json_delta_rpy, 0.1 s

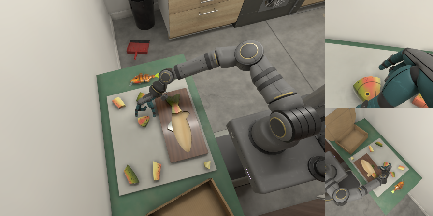R 516 -244 67, 19 59 -78, 96 -29 1, 49, tips 13 -3 104, 13 81 105, 6 36 62. Base. Camera 455 74 838, -3 -39 -92, -97 24 -7

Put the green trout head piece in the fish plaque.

{"arm": {"position": {"x": 0.3, "y": -0.3, "z": -1.0}, "rotation": {"roll": 0.3, "pitch": 0.2, "yaw": -0.2}}}
